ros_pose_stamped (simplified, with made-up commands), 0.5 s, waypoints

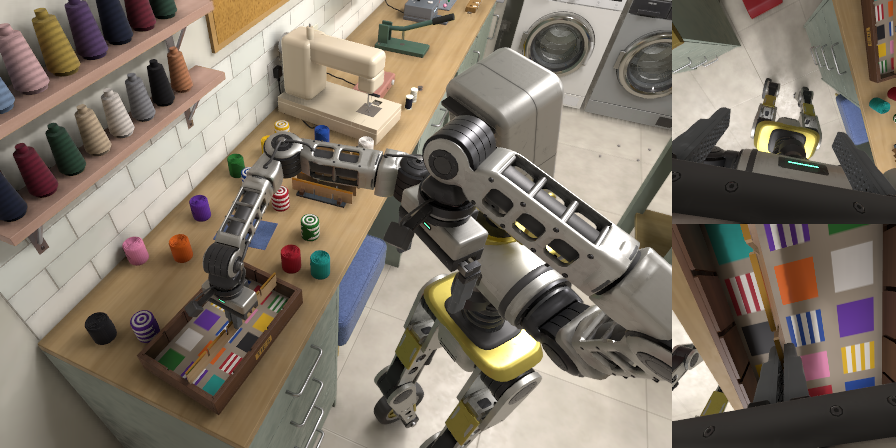R 490 -244 79, 2 1 -100, 52 -85 0, 3. L 265 83 483, 0 0 -100, 0 -100 0, 110. Base. Camera 582 379 993, -34 -61 -71, -88 48 1
right_pose: {position: {x: 0.4895, y: -0.2440, z: 0.0794}, orientation: {x: -0.962, y: -0.272, z: -0.013, w: 0.002}}
right_gripper: {position: 0.0029}
left_pose: {position: {x: 0.2651, y: 0.0826, z: 0.4827}, orientation: {x: 1.000, y: 0.000, z: 0.001, w: 0.000}}
left_gripper: {position: 0.1100}
base: {forward: 0.0000, left: 0.0000, turn_left: 0.000}

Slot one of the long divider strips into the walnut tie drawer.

right_pose: {position: {x: 0.4897, y: -0.2437, z: 0.0604}, orientation: {x: -0.962, y: -0.271, z: 0.002, w: -0.002}}
right_gripper: {position: 0.0004}
left_pose: {position: {x: 0.2666, y: 0.0830, z: 0.4822}, orientation: {x: 1.000, y: 0.001, z: 0.000, w: 0.000}}
base: {forward: 0.0008, left: 0.0000, turn_left: 0.000}
